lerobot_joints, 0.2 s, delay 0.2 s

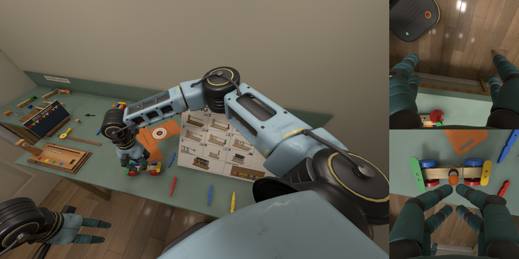R joints 90 12 -105 85 -85 74 13, 446 16 105, -6 4 -100, -52 -85 0, 3, tips 18 -9 131, 19 10 131, -19 10 131, -19 -10 131. L joints 82 71 -106 134 -109 75 120, 331 234 77, 0 0 -100, 58 82 0, 105, tips 19 63 131, 19 -59 133, -19 -63 131, -19 64 131. Torso joints 742. Base. Head -32 50. Camera 119 -39 618, 54 -34 -77, -53 -85 0
{"right_j1.pos": 90.1, "right_j2.pos": 11.9, "right_j3.pos": -105.0, "right_j4.pos": 85.0, "right_j5.pos": -84.6, "right_j6.pos": 74.1, "right_j7.pos": 13.3, "right_grip.pos": 3, "right_thumb_x.pos": 18.0, "right_thumb_y.pos": -9.3, "right_thumb_z.pos": 130.7, "right_index_x.pos": 18.6, "right_index_y.pos": 10.2, "right_index_z.pos": 130.9, "right_middle_x.pos": -18.6, "right_middle_y.pos": 10.3, "right_middle_z.pos": 131.0, "right_ring_x.pos": -18.6, "right_ring_y.pos": -10.2, "right_ring_z.pos": 131.1, "left_j1.pos": 81.9, "left_j2.pos": 71.2, "left_j3.pos": -106.2, "left_j4.pos": 133.7, "left_j5.pos": -109.1, "left_j6.pos": 74.7, "left_j7.pos": 120.4, "left_grip.pos": 94, "left_thumb_x.pos": 18.6, "left_thumb_y.pos": 62.9, "left_thumb_z.pos": 131.1, "left_index_x.pos": 18.6, "left_index_y.pos": -58.7, "left_index_z.pos": 132.6, "left_middle_x.pos": -18.6, "left_middle_y.pos": -63.1, "left_middle_z.pos": 131.0, "left_ring_x.pos": -18.6, "left_ring_y.pos": 63.5, "left_ring_z.pos": 131.0, "t1.pos": 742.0, "forward.pos": 0.0, "left.pos": 0.0, "turn_left.pos": 0.0, "pan.pos": -31.9, "tilt.pos": 50.0}

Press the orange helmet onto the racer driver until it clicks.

{"right_j1.pos": 93.9, "right_j2.pos": 13.5, "right_j3.pos": -101.9, "right_j4.pos": 85.4, "right_j5.pos": -81.4, "right_j6.pos": 78.4, "right_j7.pos": 11.7, "right_grip.pos": 37, "right_thumb_x.pos": 18.5, "right_thumb_y.pos": -28.6, "right_thumb_z.pos": 115.2, "right_index_x.pos": 18.6, "right_index_y.pos": 26.4, "right_index_z.pos": 115.0, "right_middle_x.pos": -18.6, "right_middle_y.pos": 26.5, "right_middle_z.pos": 115.1, "right_ring_x.pos": -18.6, "right_ring_y.pos": -26.6, "right_ring_z.pos": 115.2, "left_j1.pos": 81.9, "left_j2.pos": 71.1, "left_j3.pos": -106.2, "left_j4.pos": 133.7, "left_j5.pos": -109.2, "left_j6.pos": 74.7, "left_j7.pos": 120.4, "left_grip.pos": 94, "left_thumb_x.pos": 18.6, "left_thumb_y.pos": 62.9, "left_thumb_z.pos": 131.1, "left_index_x.pos": 18.6, "left_index_y.pos": -59.2, "left_index_z.pos": 132.0, "left_middle_x.pos": -18.6, "left_middle_y.pos": -62.7, "left_middle_z.pos": 131.2, "left_ring_x.pos": -18.6, "left_ring_y.pos": 64.1, "left_ring_z.pos": 130.9, "t1.pos": 742.0, "forward.pos": 0.0, "left.pos": 0.0, "turn_left.pos": 0.0, "pan.pos": -31.8, "tilt.pos": 50.0}
